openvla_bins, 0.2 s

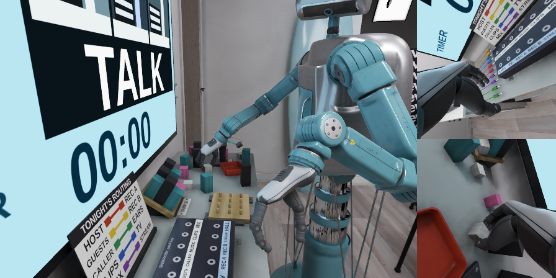R -10 123 1244, -14 83 54, -89 14 -44, 32, tips 14 20 125, 21 67 127, 4 67 127. L 138 187 501, 11 99 -7, 96 -9 27, 58, tips 15 -10 124, 21 -83 125, 4 -84 125. Base. Camera 482, -1 -96 -27

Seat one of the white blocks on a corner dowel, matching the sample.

128 128 128 128 128 128 42 130 147 122 127 118 125 128 123 126 128 128 128 128 128 128 155 128 128 128 128 128 128 128 128 128 128 128 128
